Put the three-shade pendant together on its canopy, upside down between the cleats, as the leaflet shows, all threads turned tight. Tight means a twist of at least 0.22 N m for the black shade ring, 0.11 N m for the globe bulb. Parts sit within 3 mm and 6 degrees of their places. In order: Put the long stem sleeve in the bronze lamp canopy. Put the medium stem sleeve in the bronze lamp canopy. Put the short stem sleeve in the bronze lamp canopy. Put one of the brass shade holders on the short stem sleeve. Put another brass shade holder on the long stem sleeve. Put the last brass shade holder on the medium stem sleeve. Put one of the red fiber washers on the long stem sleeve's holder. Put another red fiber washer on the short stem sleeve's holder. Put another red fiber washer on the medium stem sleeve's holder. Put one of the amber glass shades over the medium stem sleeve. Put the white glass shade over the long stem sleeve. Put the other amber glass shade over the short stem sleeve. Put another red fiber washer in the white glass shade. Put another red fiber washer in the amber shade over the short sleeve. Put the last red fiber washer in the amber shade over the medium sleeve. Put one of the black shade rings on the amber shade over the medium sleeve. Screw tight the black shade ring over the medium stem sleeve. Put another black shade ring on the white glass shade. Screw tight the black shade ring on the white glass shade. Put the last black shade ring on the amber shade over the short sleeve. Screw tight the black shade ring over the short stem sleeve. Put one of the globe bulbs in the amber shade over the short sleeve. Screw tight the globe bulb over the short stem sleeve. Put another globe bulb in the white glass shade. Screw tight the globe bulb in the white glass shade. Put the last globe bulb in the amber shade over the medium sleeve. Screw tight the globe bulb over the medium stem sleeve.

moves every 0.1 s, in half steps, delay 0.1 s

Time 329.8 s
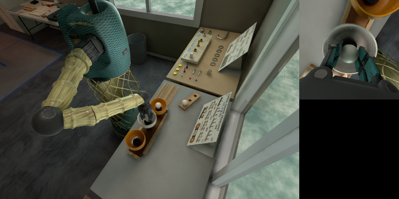C552 R471734387500600500411500546045e388619322

hold
hold
R500498500498498498513
hold
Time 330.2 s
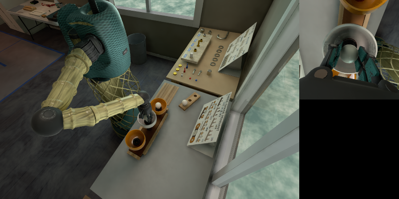C552 R471734387500600500418500557045e388620322

hold
hold
R502500502500496500500
R502500502500464500500e502498500
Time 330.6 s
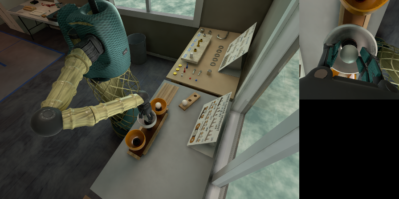C552 R471734387501600499418501557058e387620322

R500500500500424500500
R500500500498402500500e502490500
R500498502498398502500
R500498502498394502500
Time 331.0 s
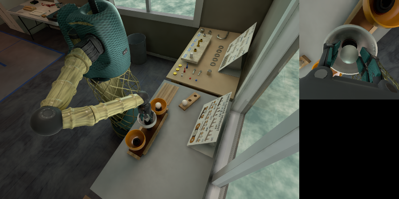C552 R471734387501600500400501504058e388619322

R500500500498396502500e512484503
R502500502498396502500
R500500502498396502500e510484501
R500498500500396500500
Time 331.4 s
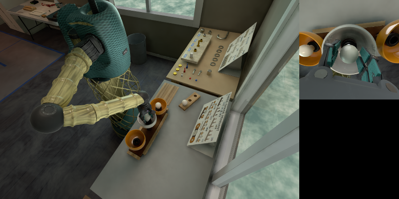C552 R471734387501600499426500432058e391615322

R500500502500396502500
R500498502498396502500e516478504
R502498502498396500500
R500500502498398500500e514480505
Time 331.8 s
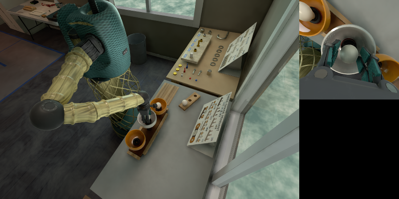C552 R471734387501600500495500400058e393610323

R500498500498396502500
R500500500498396502500e518476506
R502498500498396500500
R500500502498396502500e518476506
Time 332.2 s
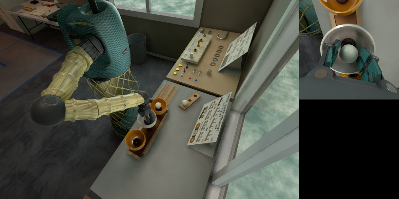C552 R471734387501600500566499425058e397605324

R500498502498396502500
R500498502498398502500e519472508
R502498502498396500500
R502500500498396500500e525468513
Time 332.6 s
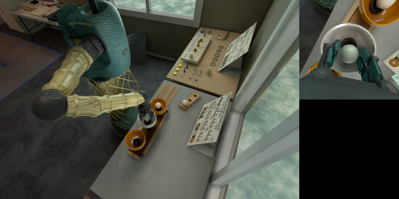C552 R471734387501600499600499493058e401600326

R500500500498396502500e527468513
R500498500498394502500
R500498502500392502500e530464517
R500500502498390502500
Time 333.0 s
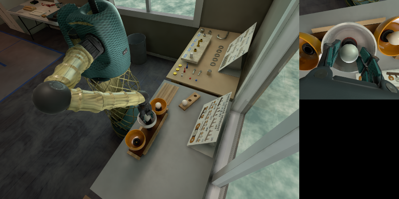C552 R471734387501600499575499566058e407592329

R500500502498390502500e534464520
R500498502498404502500
R500498500500426500500e520474516
R500498500500454500500
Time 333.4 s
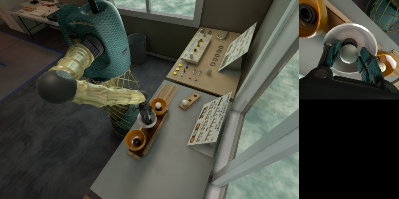C552 R471734387501600499511501599058e414585334

R500500500500480500484
hold
R500500502
R500500500500502500494
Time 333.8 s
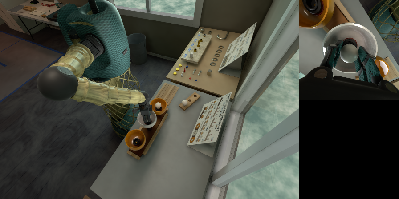C552 R471734387501600500496500600045e416582335

hold
hold
hold
R500500500500528500500e491514493
R500500500500572500500e474530481
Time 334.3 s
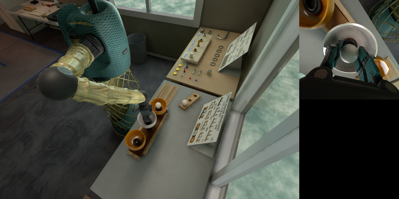C552 R471734387501600500497500600045e416582335

R500500500502600500500
R500500500502606498500e464538478
R500500502502606498500e462542478
R500500502502606498500
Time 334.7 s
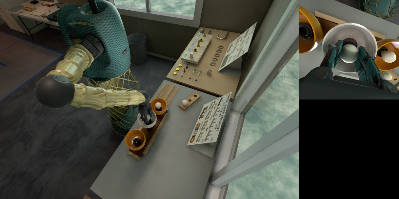C552 R471734387500600499557500582045e410589331

R500500502502606496500e466538482
R500500502502604496500
R502500502502604496500e465540484
R502500502502604496500
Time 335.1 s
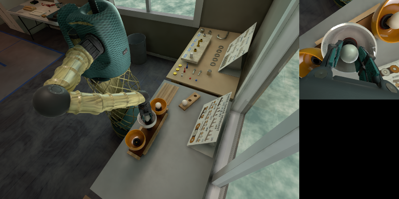C552 R471734387500600499599500517045e404596328

R502500502502606496500e467536487
R502500502502606496500
R502500502500606496500e473532489
R502500502500604498500
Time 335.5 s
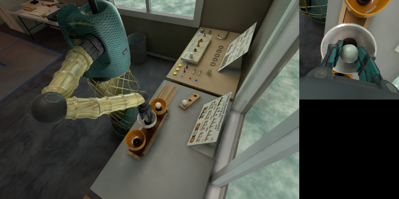C552 R471734387500600500582500443045e399603325

R502500500500604498500e479528492
R502500500500606498500
R502500500500604498500e482526494
R502500500500604498500
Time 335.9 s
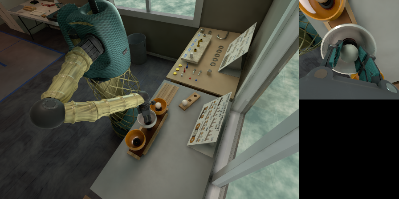C552 R471734387501600500518500402045e395609324

R502500500502606498500
R502500500502606498500e484524496
R502500500502604498500
R502500500502604498500
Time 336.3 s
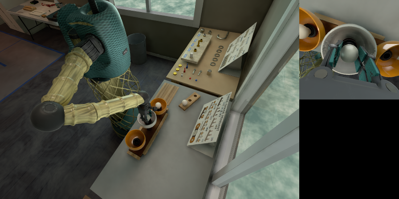C552 R471734387500600499443499418045e392613323

R502500500502606496500e482520496
R502500500502606496500
R502500500502606496500e478524496
R502500500502604496500
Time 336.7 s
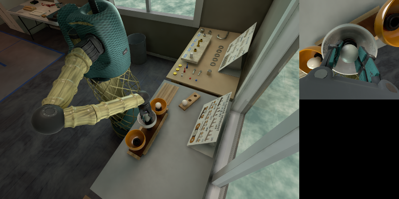C552 R471734387500600499402500482045e390617322

R502500500500604496500
R500500500500586496500e484516498
R500500500500544498500
hold
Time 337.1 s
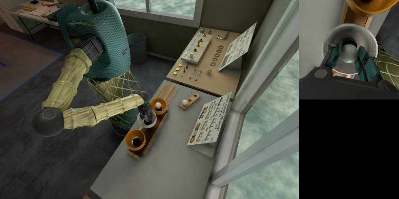C552 R471734387500600500415500552045e388621322

hold
R500500500498500498513
hold
hold
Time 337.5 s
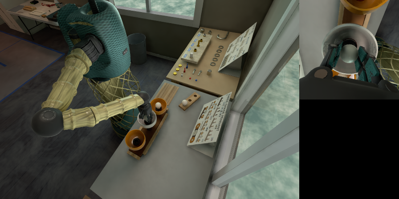C552 R471734387500600500418500557047e387621322

hold
R502500502500494500500
R502500502500462500500
R500498500498422502500
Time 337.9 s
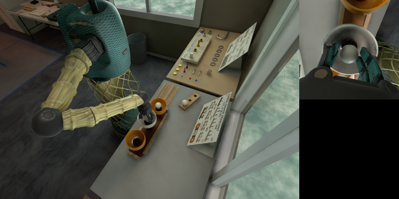C552 R471735387501600500417501556058e387621322

R500498500498402502500e508486501
R500500502498398502500
R500500502498398500500
R500498502498396502500e510482501
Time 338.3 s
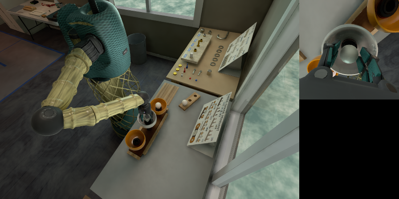C552 R471735387501600499400501494058e389618322

R502498502498398502500
R502500500498396502500e514486503
R500500500500392502500
R500498502500392502500
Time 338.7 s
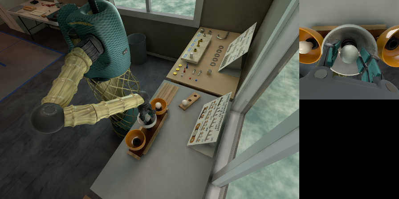C552 R471735387501600499433500426058e392615322

R500498502498392500500e516478506
R500500502498394502500
R500500502498394502500e514478503
R502498500498392502500
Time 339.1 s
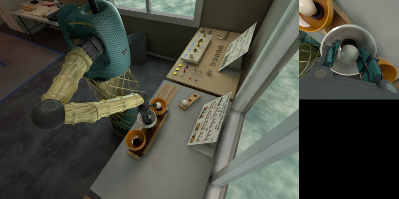C552 R471735387501600500507499400058e395609323

R500498500498392502500e516476506
R500498502498394502500
R500500502498392502500e521472508
R502500502500392502500
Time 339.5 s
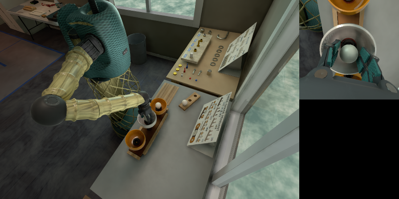C552 R471734387501600499576499435058e399604325

R500498500500392502500e521470510
R500498500498392500500
R500500502498392500500e527468513
R500500502498392502500e529466515
